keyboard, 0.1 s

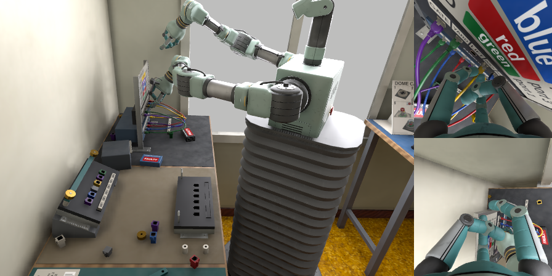R -199 284 1443, -60 71 37, 60 71 -38, 31, tips 0 28 103, 18 10 147, -18 11 147. L -245 528 1287, -60 80 -4, -79 -59 18, 22, tips 0 -28 100, 9 -14 148, -8 -11 147. Base. Camera 697, 2 48 88, 100 -5 0

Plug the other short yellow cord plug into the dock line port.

L> x14 thumb 0 0 1 middle -7 -2 4
